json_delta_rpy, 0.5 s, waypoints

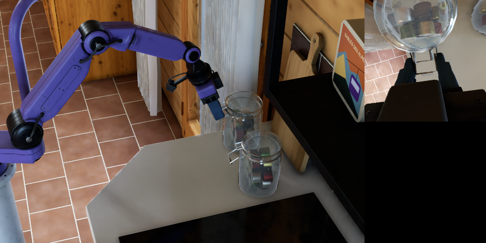R 466 458 130, 29 23 -93, 62 -78 0, 38. Camera 1033 -802 1173, -37 69 -62, 88 47 0

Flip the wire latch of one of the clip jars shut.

{"arm": {"position": {"x": 0.6, "y": 1.5, "z": 1.1}, "rotation": {"roll": -3.5, "pitch": 4.4, "yaw": -0.1}, "grip": 0.53}}
